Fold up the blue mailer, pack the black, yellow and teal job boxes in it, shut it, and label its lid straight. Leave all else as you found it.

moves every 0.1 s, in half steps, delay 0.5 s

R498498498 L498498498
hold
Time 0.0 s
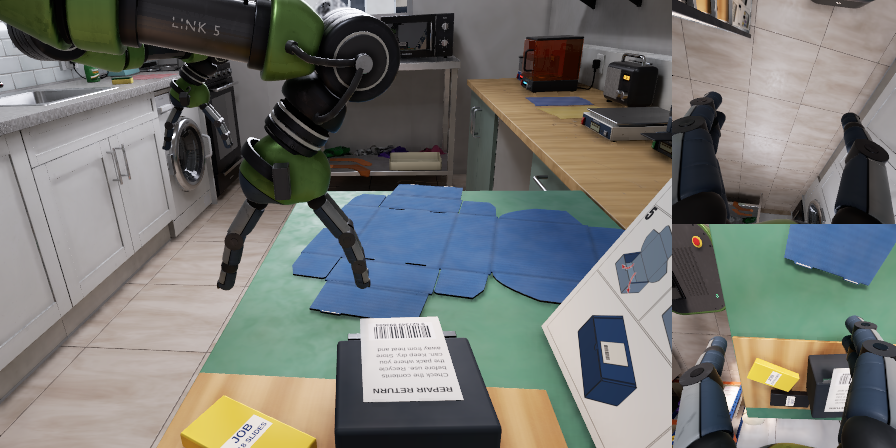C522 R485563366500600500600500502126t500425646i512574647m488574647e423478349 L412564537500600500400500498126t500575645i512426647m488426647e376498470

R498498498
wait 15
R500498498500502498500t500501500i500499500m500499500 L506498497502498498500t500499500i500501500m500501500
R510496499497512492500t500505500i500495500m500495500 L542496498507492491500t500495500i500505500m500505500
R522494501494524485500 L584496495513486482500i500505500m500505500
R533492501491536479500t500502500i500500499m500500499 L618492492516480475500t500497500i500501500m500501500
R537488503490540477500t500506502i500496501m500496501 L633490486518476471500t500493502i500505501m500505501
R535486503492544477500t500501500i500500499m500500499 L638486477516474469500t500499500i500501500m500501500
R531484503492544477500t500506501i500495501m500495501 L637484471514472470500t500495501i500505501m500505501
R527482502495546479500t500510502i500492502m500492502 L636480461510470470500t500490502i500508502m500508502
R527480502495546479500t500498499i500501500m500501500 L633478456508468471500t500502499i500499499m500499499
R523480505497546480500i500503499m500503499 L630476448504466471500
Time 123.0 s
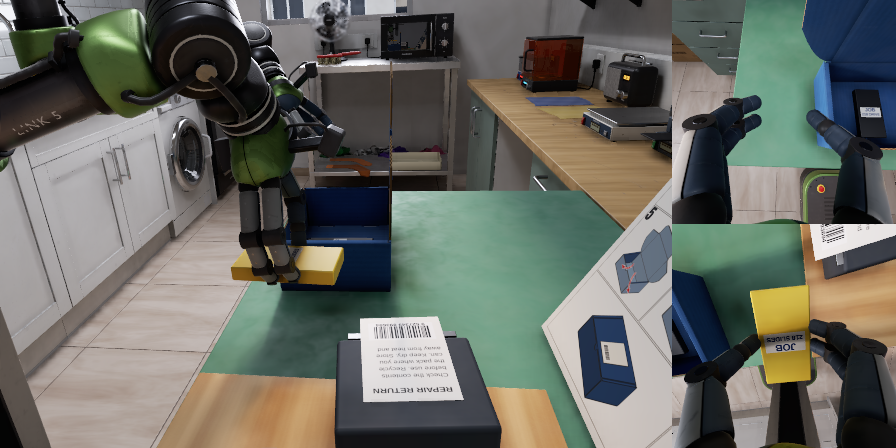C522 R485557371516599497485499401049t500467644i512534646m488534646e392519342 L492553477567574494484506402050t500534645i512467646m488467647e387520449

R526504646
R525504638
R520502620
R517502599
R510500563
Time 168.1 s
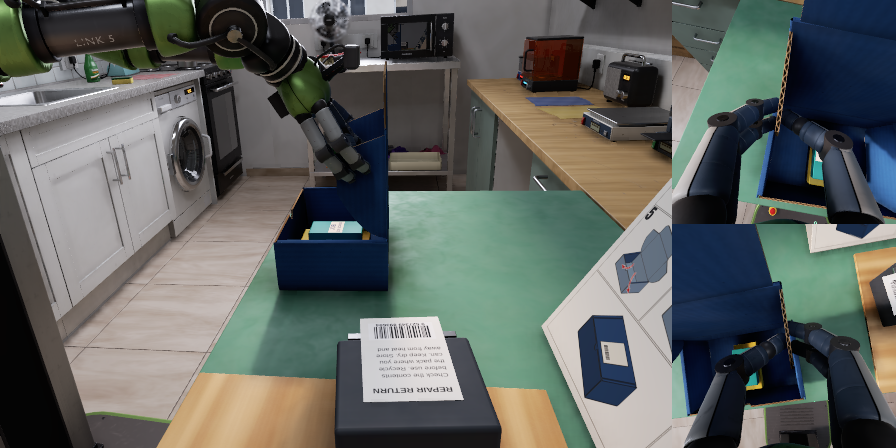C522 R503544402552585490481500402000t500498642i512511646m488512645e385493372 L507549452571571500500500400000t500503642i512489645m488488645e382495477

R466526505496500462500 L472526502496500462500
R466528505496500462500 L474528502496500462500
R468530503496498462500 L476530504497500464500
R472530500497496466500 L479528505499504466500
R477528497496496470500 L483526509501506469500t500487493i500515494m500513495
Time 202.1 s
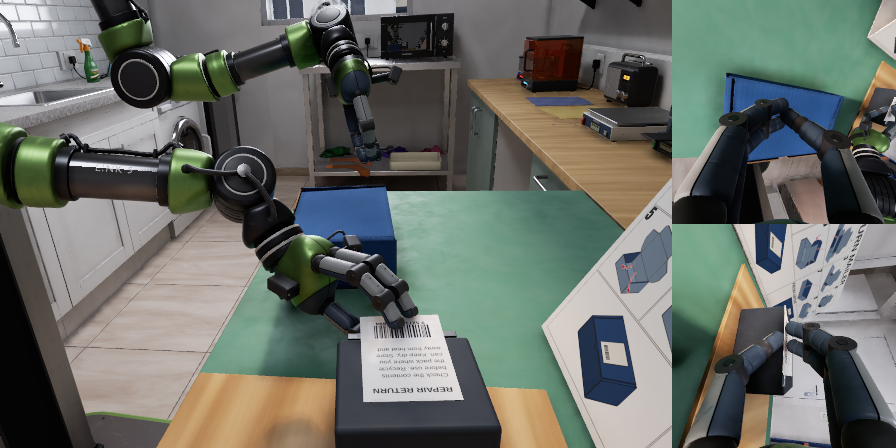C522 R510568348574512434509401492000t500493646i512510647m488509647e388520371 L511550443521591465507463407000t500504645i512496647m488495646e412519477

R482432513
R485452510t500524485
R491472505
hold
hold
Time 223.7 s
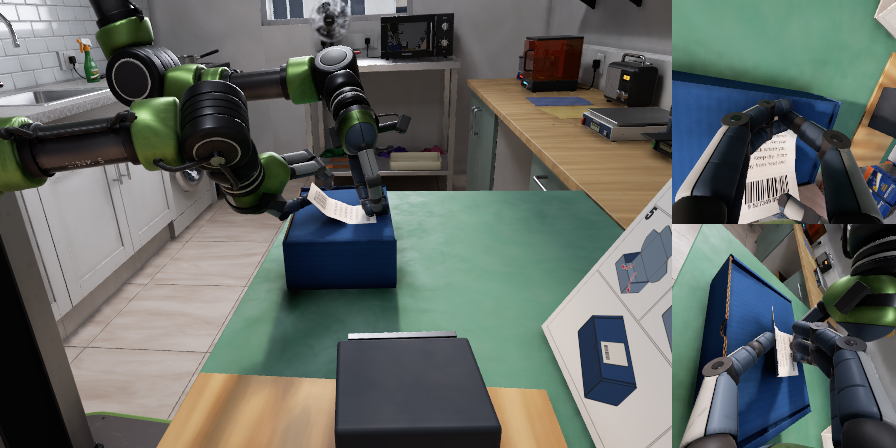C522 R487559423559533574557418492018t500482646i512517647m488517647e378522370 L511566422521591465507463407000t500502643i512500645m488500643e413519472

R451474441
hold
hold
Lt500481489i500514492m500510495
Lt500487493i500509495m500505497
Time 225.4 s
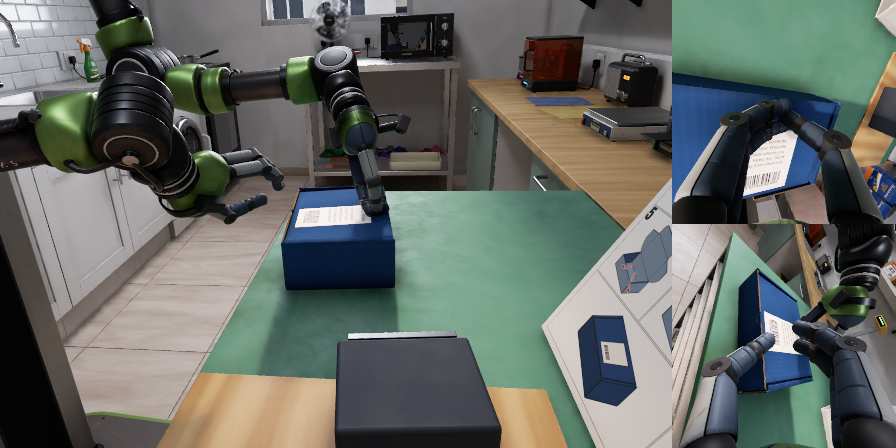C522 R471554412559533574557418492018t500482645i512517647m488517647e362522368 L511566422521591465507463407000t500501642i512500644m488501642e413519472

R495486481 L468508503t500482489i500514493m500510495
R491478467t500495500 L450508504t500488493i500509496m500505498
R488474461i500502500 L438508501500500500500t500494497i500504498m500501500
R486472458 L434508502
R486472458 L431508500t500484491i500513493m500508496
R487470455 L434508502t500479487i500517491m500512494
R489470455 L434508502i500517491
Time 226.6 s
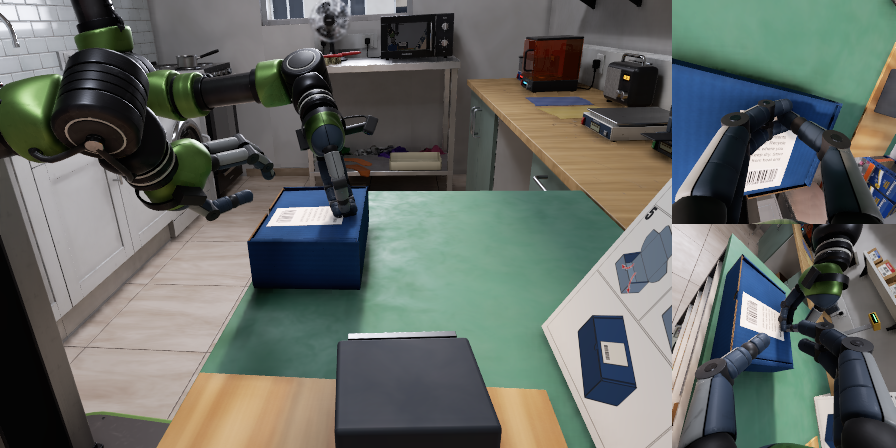C522 R468547401559533574557418492030t500476645i512523647m488523647e360522369 L497566423522591465507463407000t500501642i512500644m488501643e399522474

L490476500511504504500t500501498i500496499m500494500
L494486501517506506500t500519502i500481501m500479503
L496494501521506507500t500525503i500475502m500474503
L496496501521506507500t500525504
L494498501521508507500i500485501m500487501
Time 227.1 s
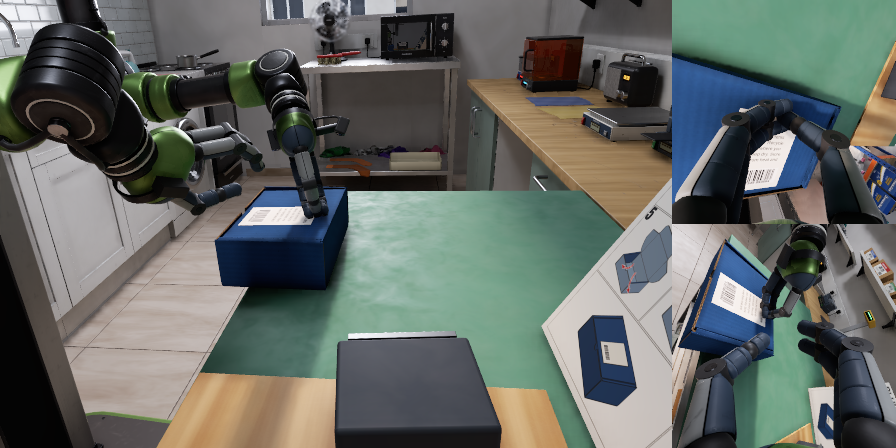C522 R467543395559533574557418492030t500476645i512523647m488523647e360522369 L487565423521592466507464407000t500500642i512500645m488500643e390522476

L494498501521508507500i500493500
L494500501523508507500
L494500501524508509500
L494500501524508509500t500501500
L496498501522508509500
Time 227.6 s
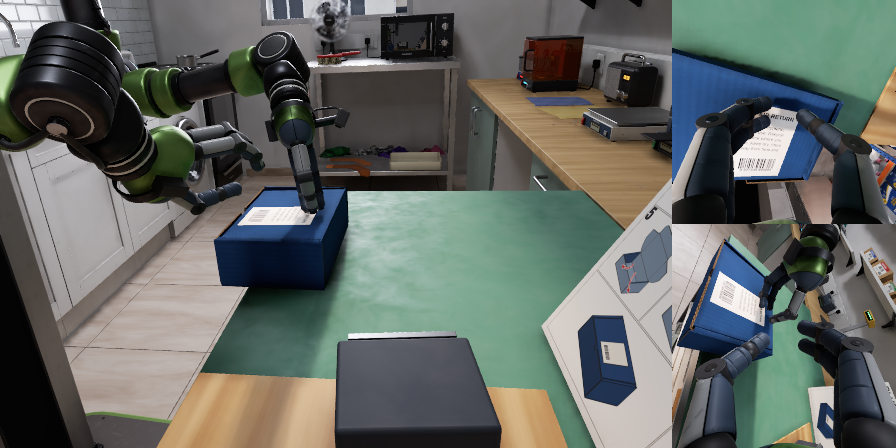C522 R467543395559533574557418492030t500476645i512523647m488523647e360522369 L487563423517596475504474403032t500525645i512477647m488476646e393522475

L496500501521508507500
L496504501519506505500
L496512501513504504500
L496520501
L498524502
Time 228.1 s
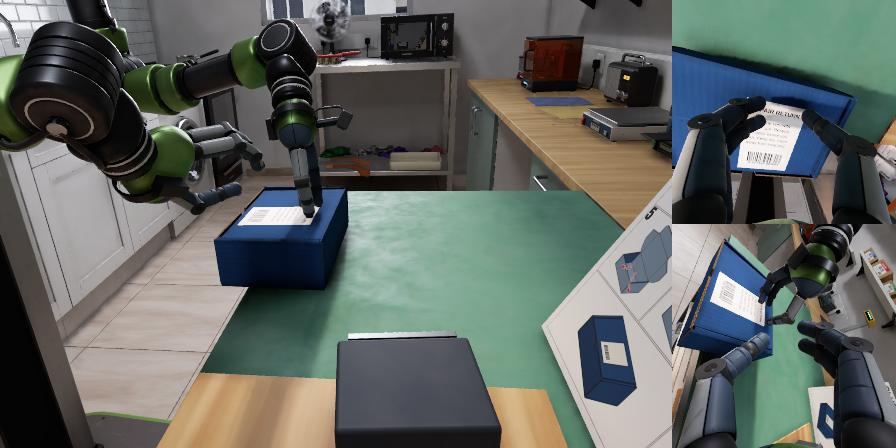C522 R467543395559533574557418492030t500476645i512523647m488523647e360522369 L486564424510599491499491400040t500529646i512472646m488472646e399522473

L508520501
R498500500 L524520500m500500501
L542520500
L557518500
L565518500m500499502
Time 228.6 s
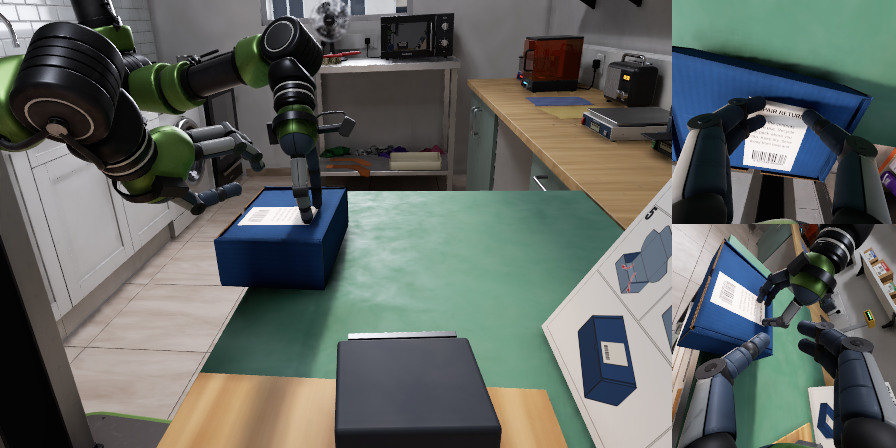C522 R467543395559533574557418492030t500476645i512523647m488523647e360522369 L485565424507600499497499400040t500529645i512472646m488472646e401521471

L565518502
L565518502t500502501m500496503
L563518503
L563516501m500492504
L561516501m500490505
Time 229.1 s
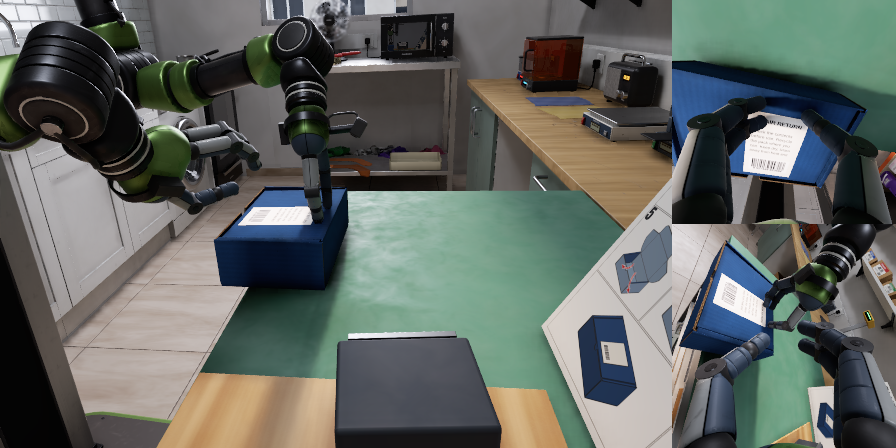C522 R466543395559533574556418492030t500476645i512523647m488523647e360522369 L490565423506600499497499400038t500528645i512472646m488474645e406520470

L549516501t500499500m500487506
Lm500485506
L510506502m500486504
Lm500488502
hold
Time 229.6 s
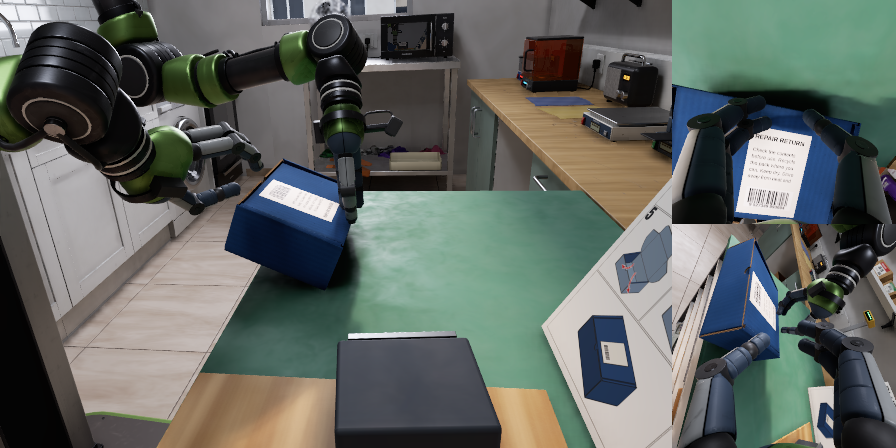C522 R466543395559533574557418492030t500476645i512523647m488523647e360522369 L504566423506600500497500400037t500530646i512472646m488480644e419517466

hold
Lm500503499
Lm500507498
Lm500507498
L495478507m500505498
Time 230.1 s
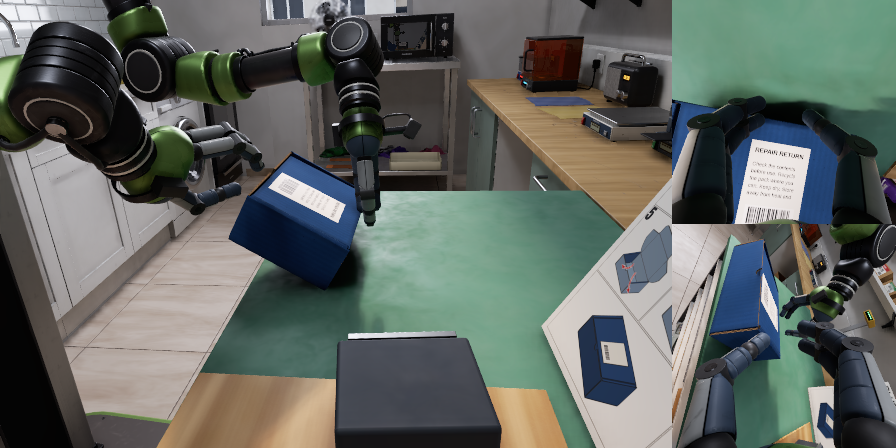C522 R466543395559533574557418492030t500476645i512523647m488523647e360522369 L508567423507600500497500400043t500529646i512472646m488466649e422516466

L493440517
L482418543
L471422577
L460442607
L452458625
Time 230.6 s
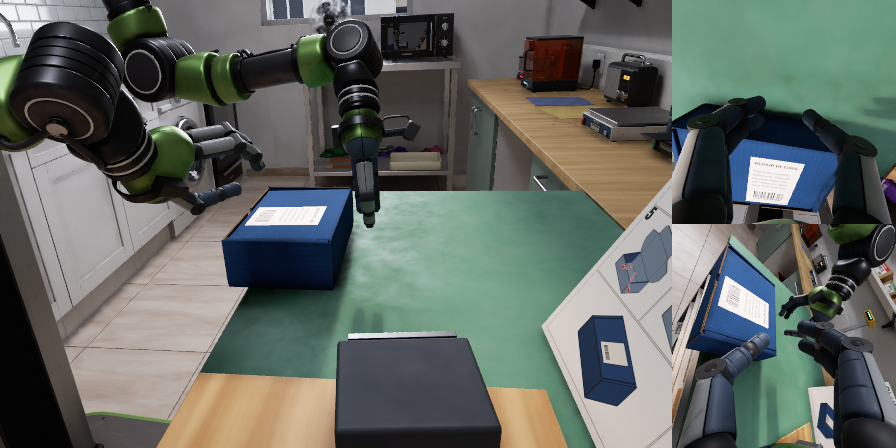C522 R467543395559533574557418492030t500476645i512523647m488523647e360522369 L508567423507600499497499400041t500529646i512472646m488471647e422516466

L449466631
L449470633
L449470633
L449470633
L458474612
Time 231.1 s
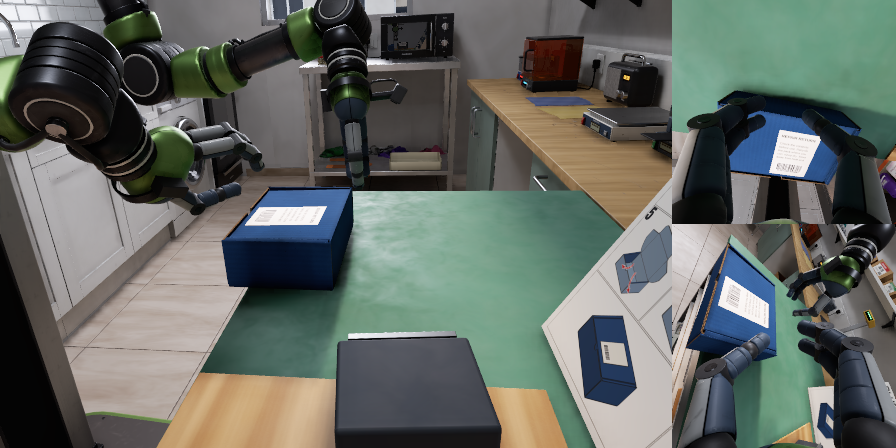C522 R466543395559533574557418492030t500476645i512523647m488523647e360522369 L503554438507600499497499400040t500529646i512472646m488472646e417518471

L471484573
hold
hold
hold
hold
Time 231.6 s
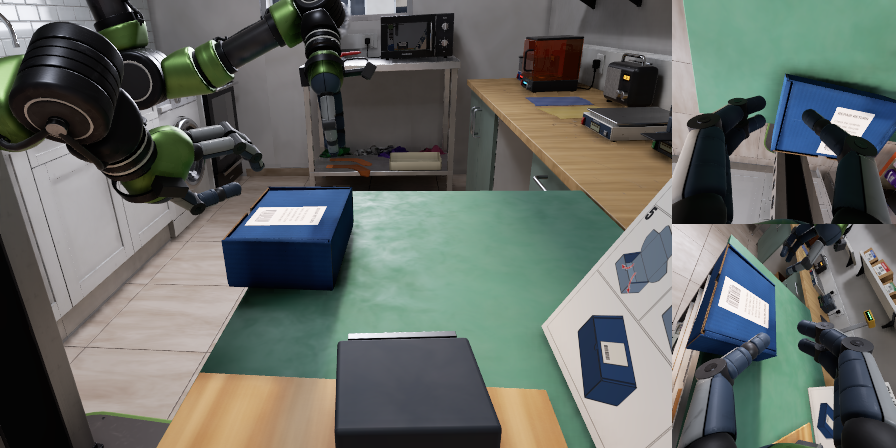C522 R467543395559533574557418492030t500476645i512523647m488523647e360522369 L494548463507600499497499400040t500529646i512472646m488472646e408520477

hold
R467516521t500505500i500494500m500494500
R438536542
R412552560t500505500i500494500m500494500
R403558569500500498500t500505500i500494500m500494500
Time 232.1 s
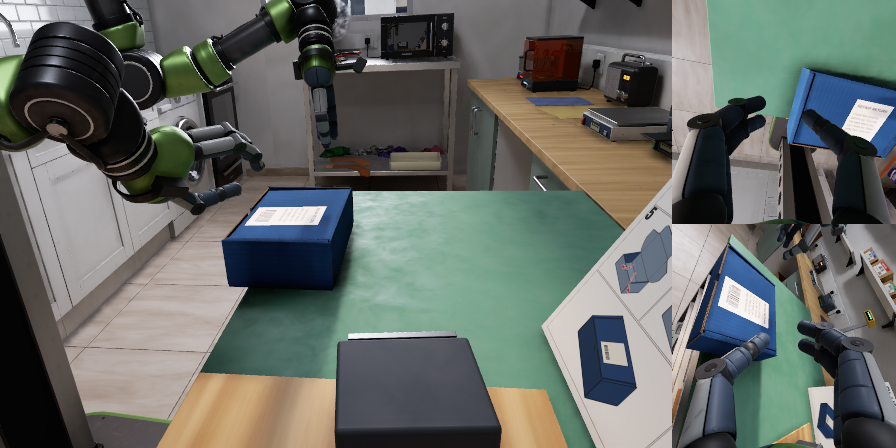C522 R467543395559533574557418492030t500476645i512523647m488523647e360522369 L492548467507600499497499400040t500529646i512472646m488472646e408520478

R414560572493502495500t500505500i500494500m500494500
R432562573487504492500t500505500i500494500m500494500
R455562574478508487500t500505500i500494499m500494499
R473560573469512480500t500505500i500494499m500494499
R483558573464514477500t500505500i500494500m500494500
R489556574462514475500t500505500m500495500 L499500496
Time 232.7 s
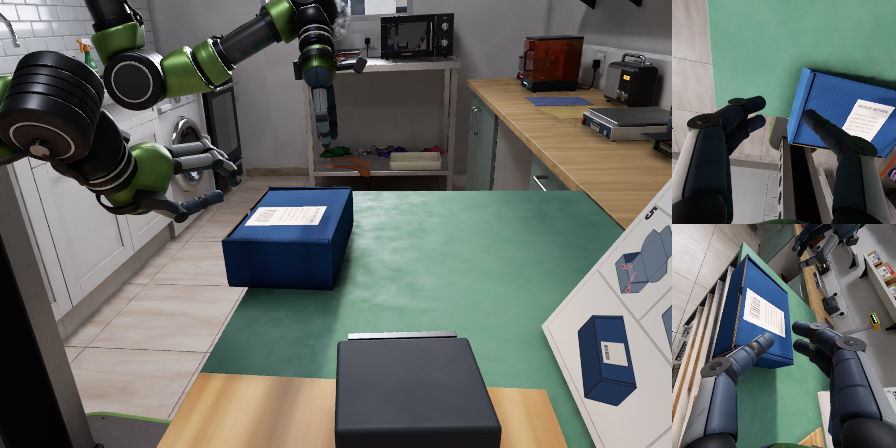C522 R456550403559533574556418492018t500481645i512516647m488517647e347521370 L492547468507600499497499400040t500529646i512472646m488472646e408520478

R493552572462514475500t500505500i500496500m500496500 L506506471500502500500
R496546569462512475500t500502499i500498499m500498499 L515514441500504500500
R506544566468510478500t500510495i500491496m500491496 L522522418500506500500
R518542564477508483500t500518489i500484492m500485492 L526524405500508498500
R530540552t500524485i500480489m500480489 L526526403500508498500
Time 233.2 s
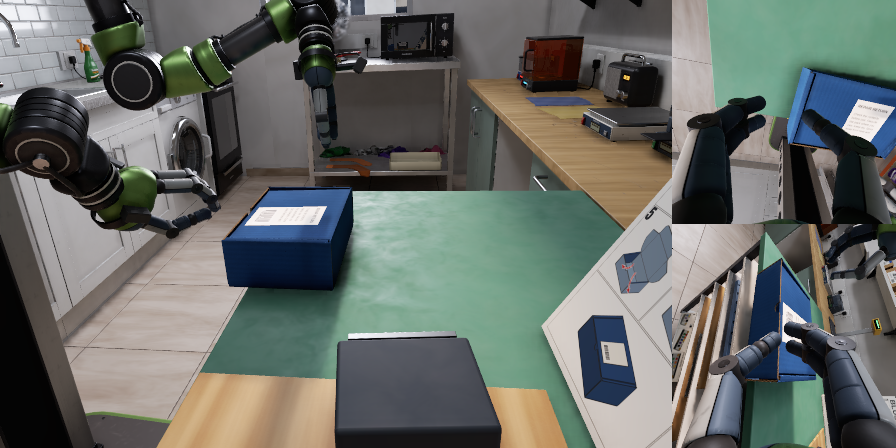C522 R447563418567539563548412503000t500490645i512507647m488507647e336517357 L492548467507600499497499400040t500529646i512472646m488472646e408520478

R541534540t500517491i500486493m500486493 L525524401500508498500
R548522521t500510495i500492496m500492496 L526524403498508498500
R552510508t500502499i500498499m500498499 L525524401498508500500
R554502498t500497501i500502501m500502501 L524526401498508500500
R555500492 L525524401
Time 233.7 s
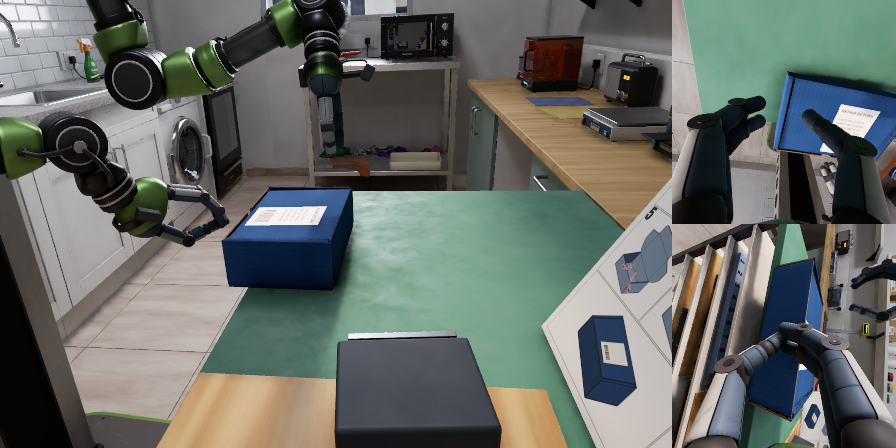C522 R448572430577541549536409519000t500496643i512502645m488502645e346519352 L495550457507600499494500400040t500529646i512472646m488472646e410520476

R557498491 L525524401500506498500
R557498491 L524522407500506498500
R557498491 L518516431
R553500492
R540500494
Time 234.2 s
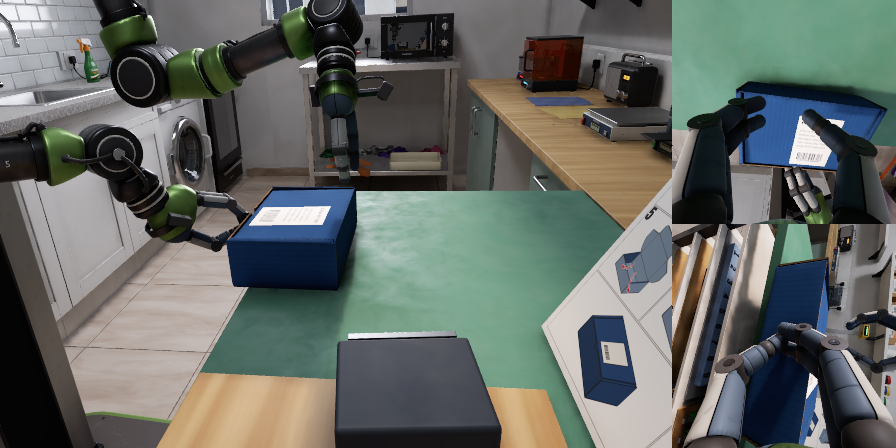C522 R459577435578541548535409521000t500495643i512502646m488502645e355521360 L501556436506600499488499401040t500529646i512472646m488472646e418518470

hold
hold
hold
hold
hold
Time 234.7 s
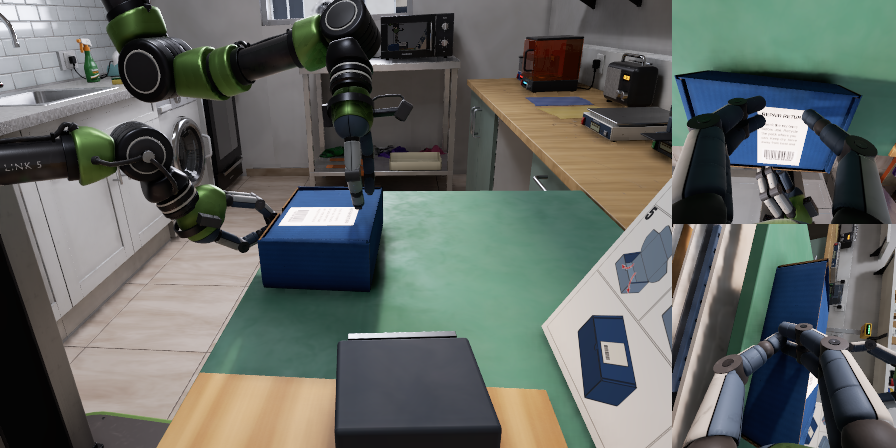C522 R469577433578541548535409521000t500494644i512503646m488503646e360522364 L506560422507600499485500401040t500529646i512472646m488472646e422515465

hold
R498498500
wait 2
L498514500500502500500
L498530500
L496544501500504500500
L492546501
L478536503
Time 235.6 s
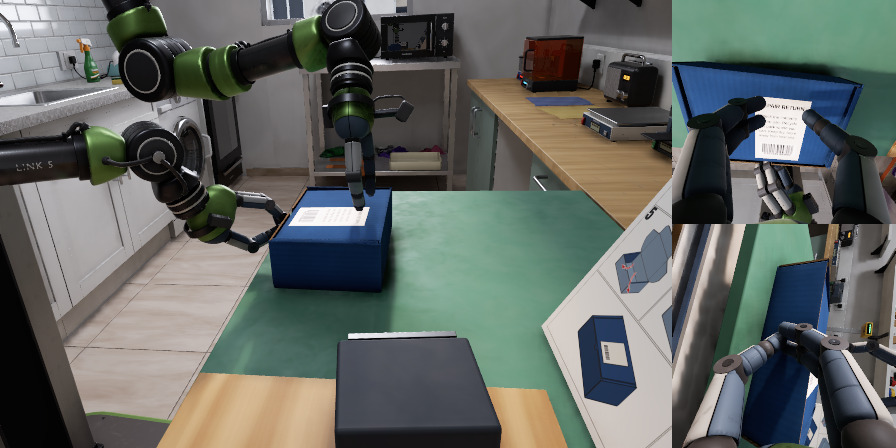C522 R472577432578541547535409521000t500494644i512503646m488503646e362522365 L506560421507600498485499401040t500529646i512472646m488472646e422515465

L463522508
L445522510m500500501
L435520512
L431520512m500498502
L431520512t500502501
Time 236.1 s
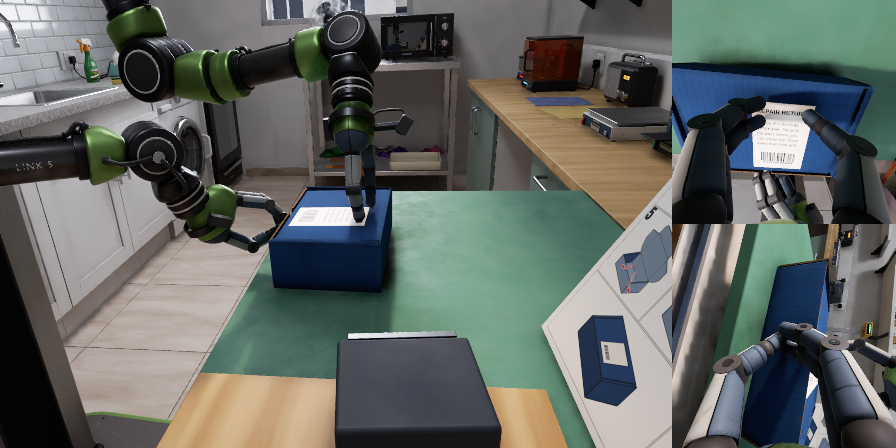C522 R472577432578541547535409521000t500494644i512503646m488503646e362522365 L505565421507600498484499401040t500529646i512472646m488472646e422516465

Ri500499500 L431520512i500499501m500496503
L431520512m500495503
L429518513m500494503
L433518512
L449518510m500493503
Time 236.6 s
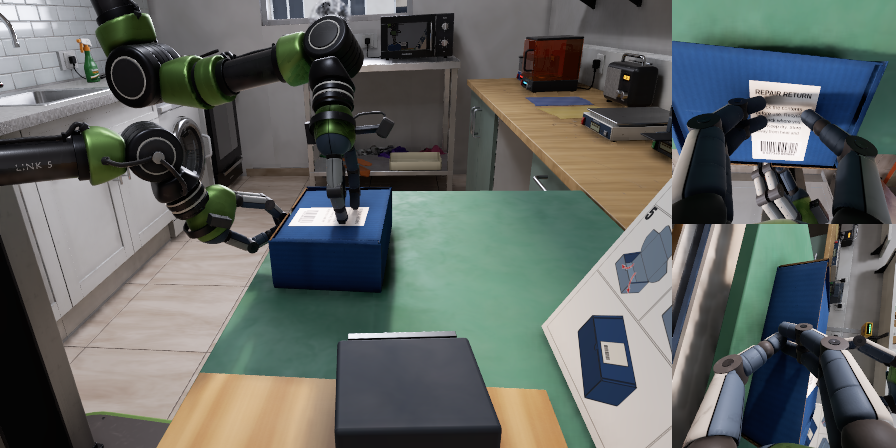C522 R472577432578541547535409521000t500494644i512503646m488503646e362522365 L497566423508600498483499401037t500528645i512472646m488475645e413519468

L467518507t500501500m500492503
Lm500492503
hold
Lm500491503
hold
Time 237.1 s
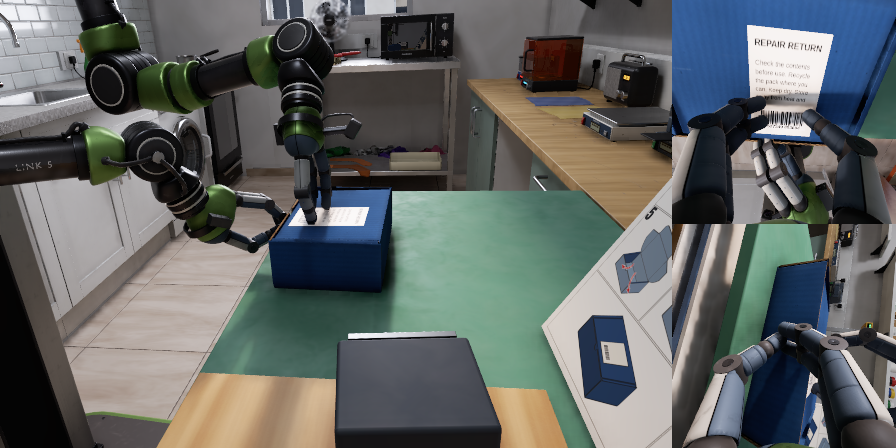C522 R472577432578541547535409521000t500494644i512502646m488503646e362522366 L486566425508600498483500401039t500529646i512472647m488475646e402521471

Lm500490503
hold
L490514503m500489503
L490498503
Rm500499500 L492482503t500497500i500505500m500499502
Rt500501500 L510478500t500488500i500513500m500510501
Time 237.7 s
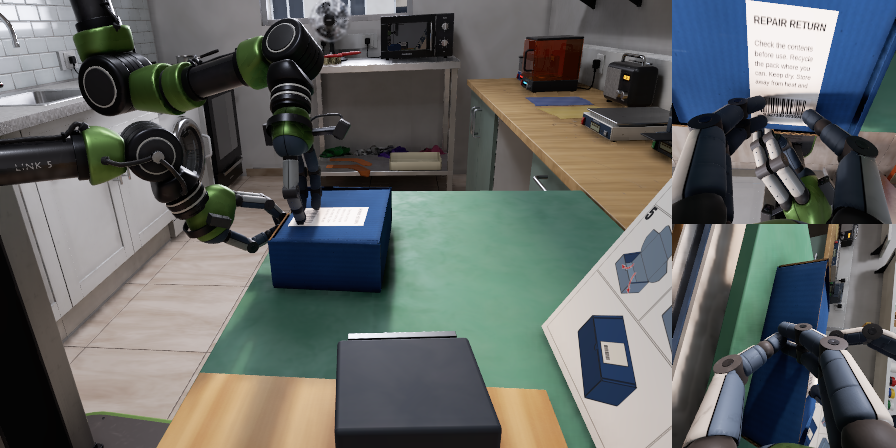C522 R472577432578541547535409521000t500494644i512502646m488503646e362522366 L484566425508600498483500401039t500529645i512472647m488474646e401521471

L532480495m500514499
L547488493t500488500i500513500m500515499
L553496490t500495498i500505498m500506498
L555498490t500485494i500513495m500513495
L555498490t500498499i500502499m500502499
L555498492t500491497i500507498m500508498
L557498491t500504503i500497502m500498502
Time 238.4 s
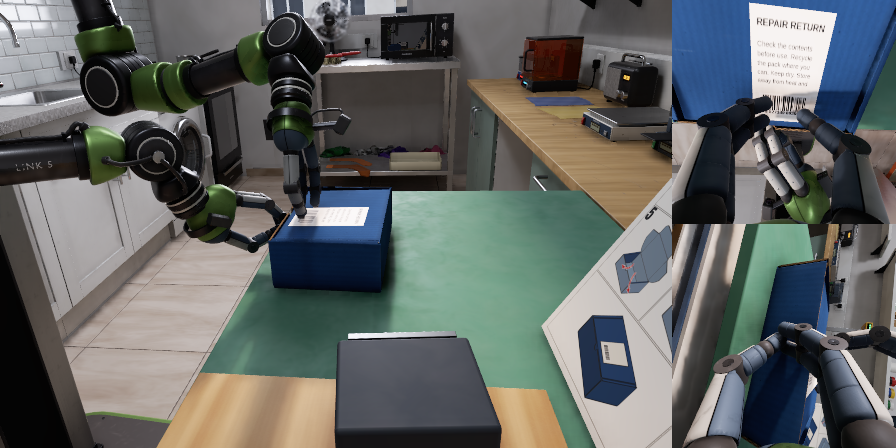C522 R472577432578541547535409521000t500494644i512502646m488502646e362522365 L486564425507600498483500401020t500519646i512482647m488482647e405521470

L557498491t500499500i500501500m500501500
L553500490t500491496i500508497m500507497
Rm500501500 L538506494t500501501i500499501m500500501
Rm500501500 L520516497t500497499i500502499m500503499
Rm500501500 L506522499t500507504i500494503m500494503
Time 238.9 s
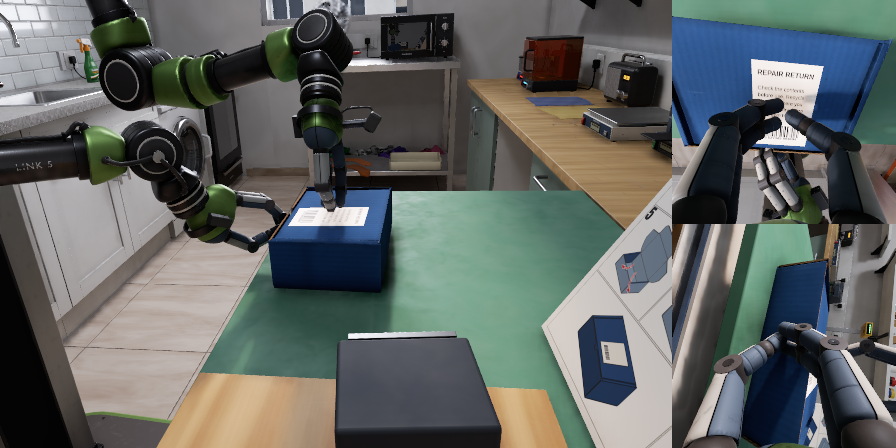C522 R472577432578541547535409521000t500494644i512502646m488502646e362522365 L497564423507600498483499401000t500508642i512492644m488492644e415518467

Rm500499500 L498524500
Rm500499500 L482518503
Rm500499500 L462516506t500504502m500495502
L447516508t500505502i500497501m500494502
L437516510
